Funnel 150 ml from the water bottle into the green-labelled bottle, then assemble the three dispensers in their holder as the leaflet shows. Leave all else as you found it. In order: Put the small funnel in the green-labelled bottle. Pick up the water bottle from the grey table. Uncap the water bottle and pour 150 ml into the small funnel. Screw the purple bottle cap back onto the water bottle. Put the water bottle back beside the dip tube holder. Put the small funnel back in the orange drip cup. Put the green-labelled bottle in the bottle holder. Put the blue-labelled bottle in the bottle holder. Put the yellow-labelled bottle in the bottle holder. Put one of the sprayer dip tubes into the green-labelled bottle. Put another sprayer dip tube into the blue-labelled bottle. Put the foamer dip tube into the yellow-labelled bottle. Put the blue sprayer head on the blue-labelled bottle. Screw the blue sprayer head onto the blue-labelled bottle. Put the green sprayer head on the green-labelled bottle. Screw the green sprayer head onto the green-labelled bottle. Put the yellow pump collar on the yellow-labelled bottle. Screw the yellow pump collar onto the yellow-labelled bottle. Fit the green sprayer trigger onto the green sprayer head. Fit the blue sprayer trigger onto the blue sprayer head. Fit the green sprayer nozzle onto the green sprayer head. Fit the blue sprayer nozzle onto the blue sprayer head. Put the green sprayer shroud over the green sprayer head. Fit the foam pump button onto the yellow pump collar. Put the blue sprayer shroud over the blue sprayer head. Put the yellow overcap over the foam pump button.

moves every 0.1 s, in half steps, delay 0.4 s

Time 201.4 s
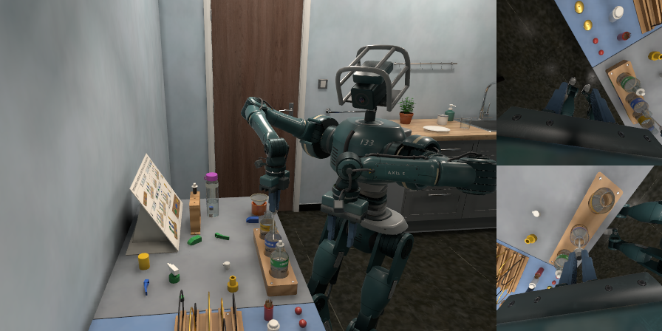C519 R520637524500600500562500578011e503563594 L562627460500600500422500562044e636575450

R500514500
R500510500
R498508499
hold
R500502500
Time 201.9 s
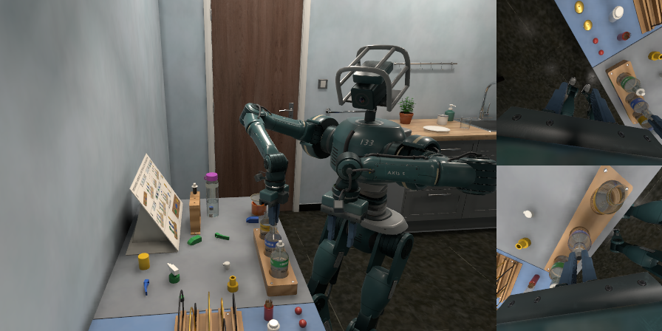C519 R520648524500600500562500578011e502568592 L562627460500600500422500562044e636575450

hold
hold
hold
R500500500500500500516
hold
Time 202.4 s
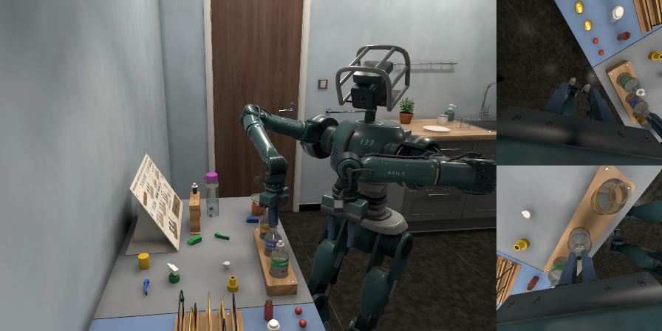C519 R520650524500600500562500578011e502569591 L562627460500600500422500562044e636575450

hold
hold
R500484500
R499456502e506476509
R484436513500498500506e504466529
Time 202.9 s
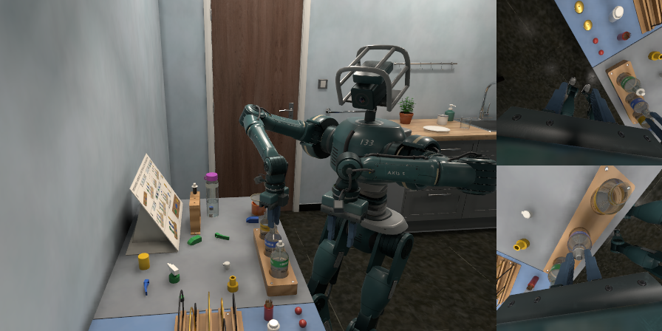C519 R520650524500600500562500578025e502569591 L562627461500600500422500562044e636575450

R458432534
R431440553500498500500
R412452567500498500500
R404462576500496500500
R401468581
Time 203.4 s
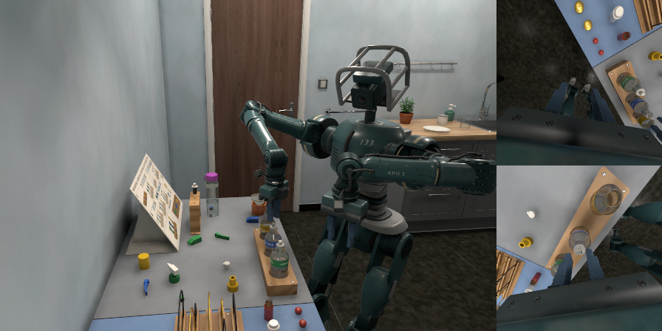C519 R519642525500600500562500578027e503565594 L562627460500600500422500562044e636575450

R401474583502498501500
R401478583502498501500
R403482584e503510567
R404486587500496500500e506510559
R405488588
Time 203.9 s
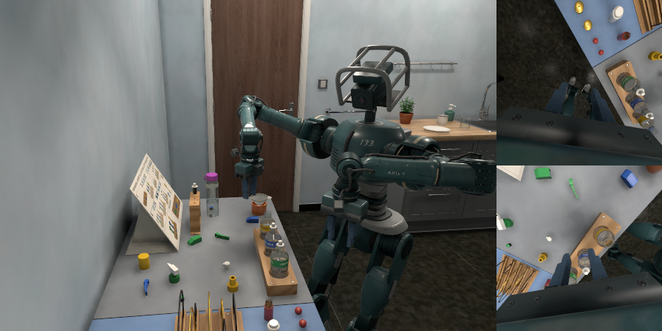C519 R497630542500600499560501580033e500564617 L562627460500600500422500562044e636575450

R407492589502498501500
R409496593502498501500
R410502596502496501500
R414506597
R418514599
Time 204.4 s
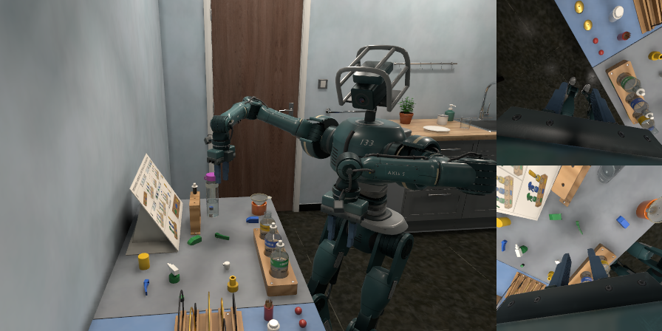C519 R471625566501600499558500582033e500568635 L562627461500600500422500562044e636575450

R427524596502498501500e504516519
R438538586e501516513
R456550562501498503500e499520512
R477560535e499520509
R491550513e496514502
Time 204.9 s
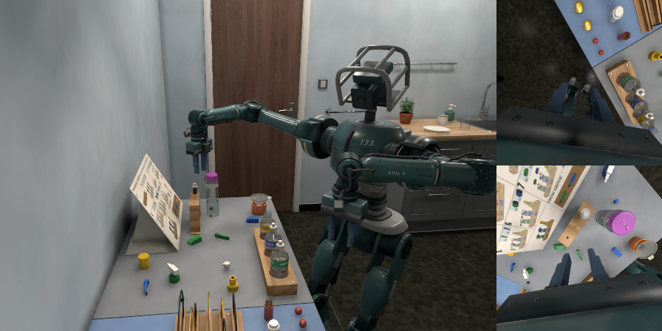C519 R448626591501600500556500583033e501574643 L562627460500600500422500562044e636575450

Re497508501
hold
R501500498
hold
R506502494
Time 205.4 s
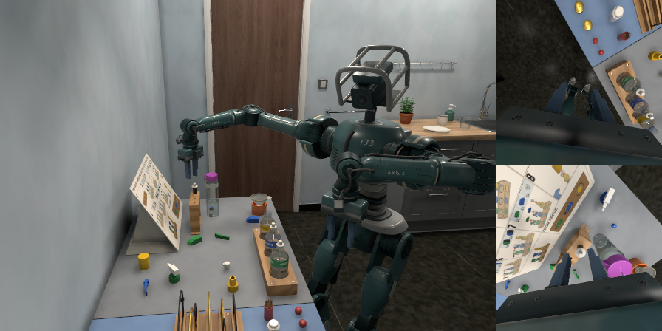C519 R438639606500600500555500584033e501579646 L562627461500600500422500562044e636575450

R517504485
R521506483
R512508489
R502516497498500499494
R500526500
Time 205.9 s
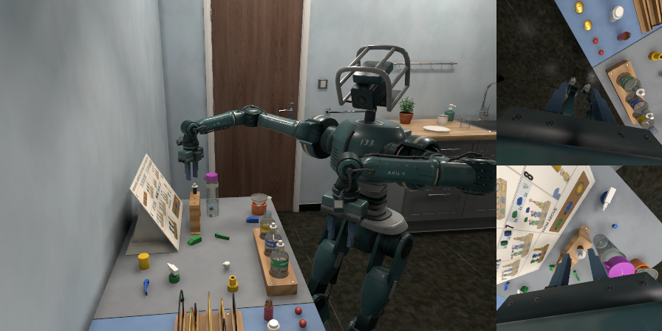C519 R439640606500600500555500584033e501579646 L562627461500600500422500562044e636575450

R500532500
R500528500
R500520500
hold
R500502500500500500497
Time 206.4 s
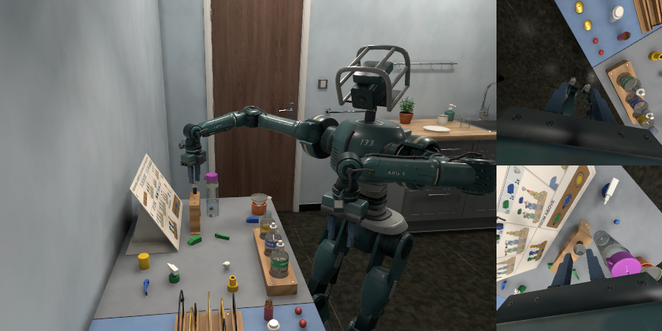C519 R441643603500600500555500584027e502580647 L562627461500600500422500562044e636575450

R500502500500500500494
hold
R500502500500500500494
hold
R500502500500500500495
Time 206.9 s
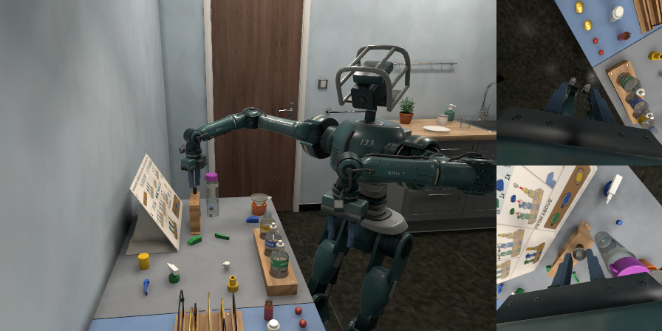C519 R441647603500600499555500584027e501581647 L562627461500600500422500562044e636575450

hold
R500502500500500500496
hold
hold
R500494500
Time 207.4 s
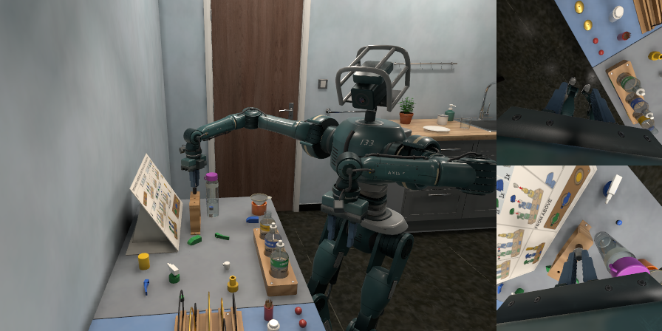C519 R442647603500600500555500584011e501581647 L562627461500600500422500562044e636575450

R500484500
R500464500
R500446500
R500426500
R500412500
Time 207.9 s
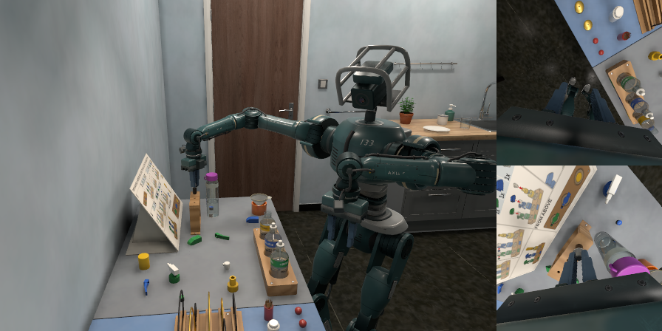C519 R442647603500600500555500584010e501581647 L562627460500600500422500562044e636575450

R500406500
R500410500
R500422500e504466486
R500440500
R500466500
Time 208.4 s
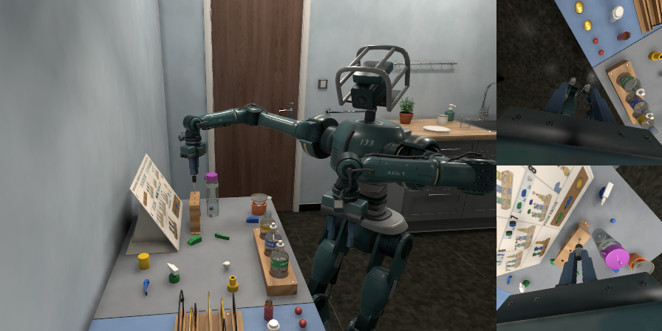C519 R442631603500600499555501583010e502577647 L562627461500600500422500562044e636575450

R500488500
hold
hold
R535498476
R574496451500502500500
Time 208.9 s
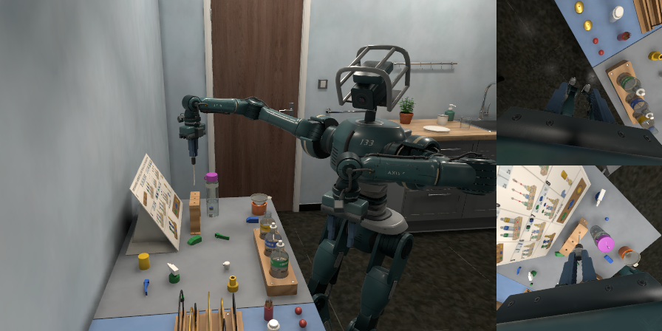C519 R442613603500600500555500583010e503570644 L562627460500600500422500562044e636575450

R595492436
R601490430499502497500
R605492428499504497500e506486502
R606490427499504497500e504480493
R608490428e501478484
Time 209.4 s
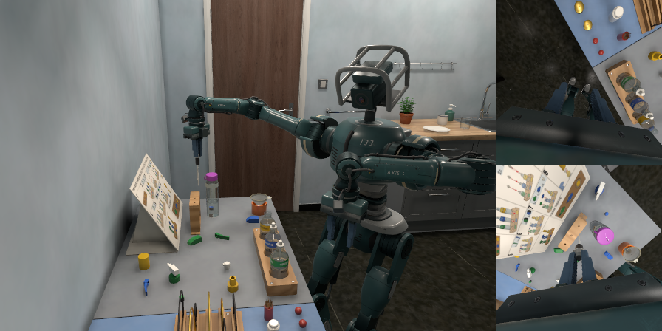C519 R449613598499600500555501583010e504570647 L562627461500600500422500562044e636575450

R608488428499502497500e499474476
R608488428498504496500e499470468
R609488430498506496500e499466461
R612488433
R611492434498504499500
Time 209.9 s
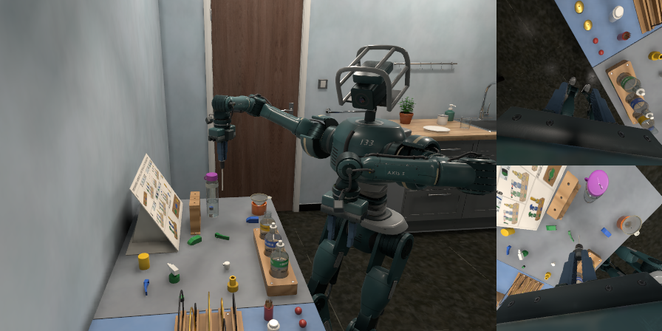C519 R476610579500600500557500582010e505566647 L562627461500600500422500562044e636575450

R600504437497506498500
R585520441498506496500
R555540460
R526552479e495502475
R507536493
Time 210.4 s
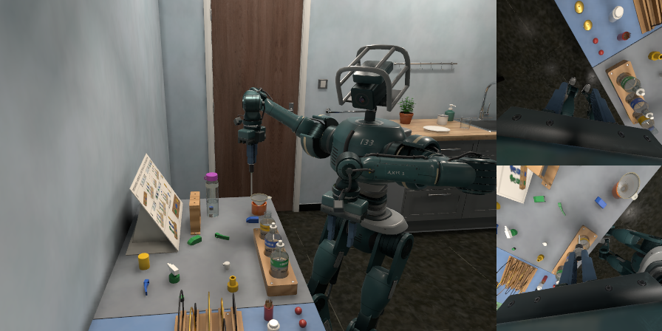C519 R504607561500600499560501580010e505557636 L562627461500600500422500562044e636575450

R504514498
hold
R500500500
hold
R499504497
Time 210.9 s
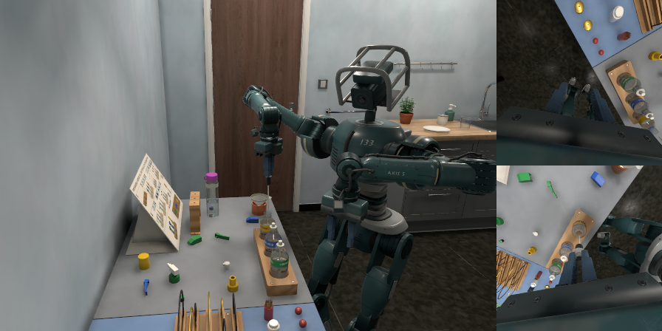C519 R517615552502600498563500578010e505555627 L562627461500600500422500562044e636575450

R501508496499500502500
R501518498
R500530500
R500548500
R500564500
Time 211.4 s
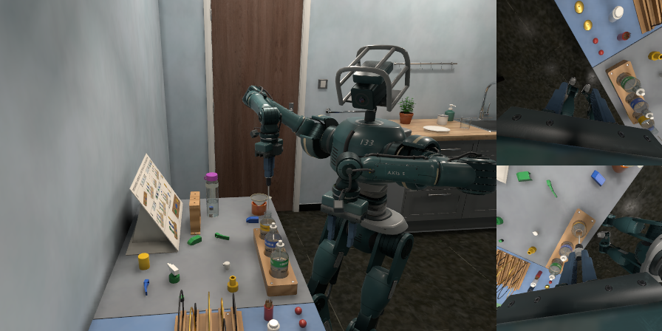C519 R517616552502600498563500578010e505555626 L562627461500600500422500562044e636575450

R500572500
R498572499
R500564500
R500552500
R500540500
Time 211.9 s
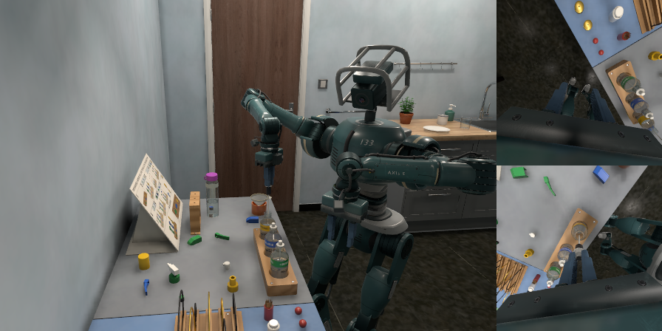C519 R517626552501600498563501578010e502559625 L562627461500600500422500562044e636575450

R500530500
R500526500e497504493
R500524500e499502494
R500522500
R500522500
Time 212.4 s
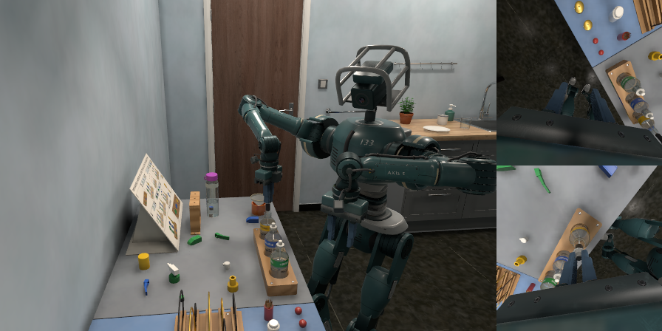C519 R517642552501600498563501578010e499565622 L562627460500600500422500562044e636575450

R500518500
R500514500
R500510500
R500506500
hold
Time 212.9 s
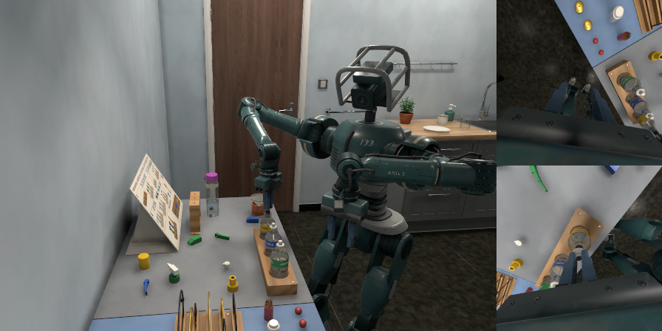C519 R517648552501600498562501578010e499567620 L562627460500600500422500562044e636575450

R500502500
hold
R500500500
R500498500500500500516
hold
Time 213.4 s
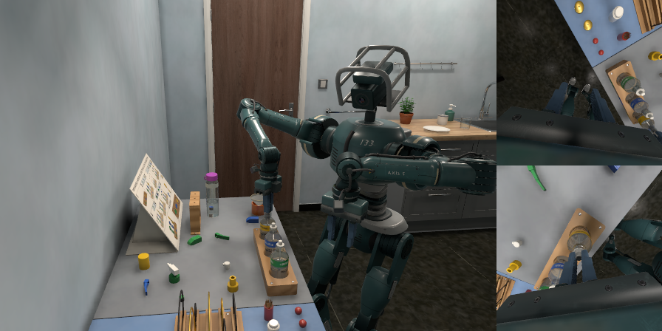C519 R517651552501600498563501578010e498568620 L562627460500600500422500562044e636575450

R500500500
hold
R500496500
R499470502
R494442506500500500510
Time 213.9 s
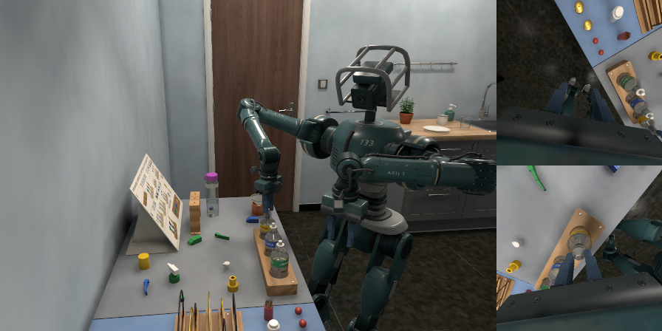C519 R517651552501600498563501578026e498568620 L562627461500600500422500562044e636575450

R473428523
R446428541500502500500
R425438563500504500500
R413448577500508500500e520514590
R409460583503510499500e522518586
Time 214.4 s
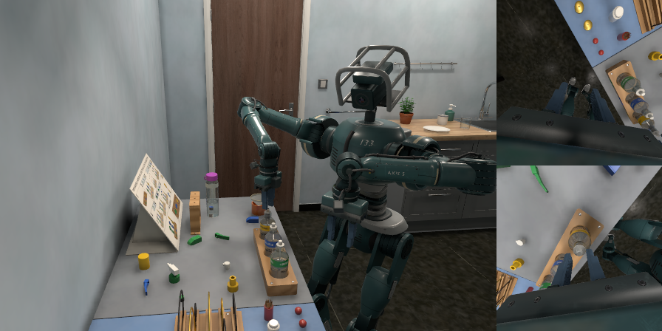C519 R517645552501600498562501578032e499566622 L562627460500600500422500562044e636575450

R406466587503512499500e522524575
R408476592502512501500e524530569
R410482596502512501500
R411488597503514502500
R412494600503514502500
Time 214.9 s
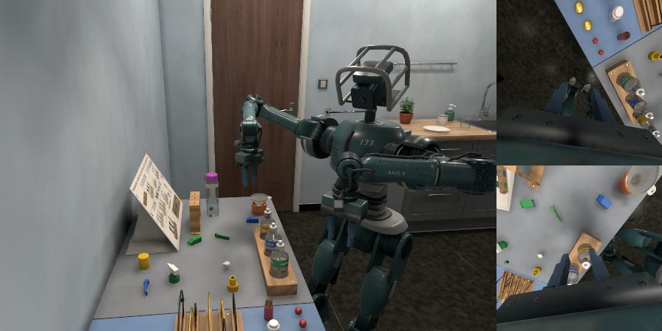C519 R498629569502600497566501575036e504567644 L562627461500600500422500562044e636575450

R414502601503514502500
R414508604502516501500
R417516603502516501500
R420524603503516502500
R423534602503516502500
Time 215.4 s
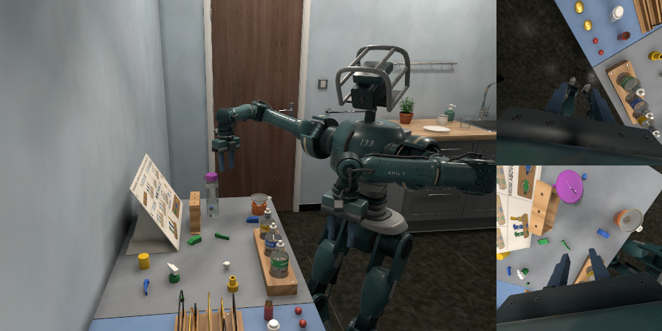C519 R474624594501600498575501567036e510577660 L562627461500600500422500562044e636575450

R425544599503516502500
R426560593503514502500
R431578582503514502500
R441596567503514502500
R452608550502512504500
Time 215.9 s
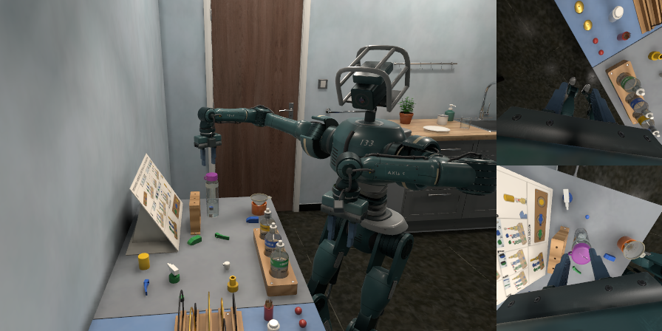C519 R453629621501600498583500556036e513584666 L562627460500600500422500562044e636575450

R467608531501508503500
R480602516502506501500
R489588505
R494570501
R497540501
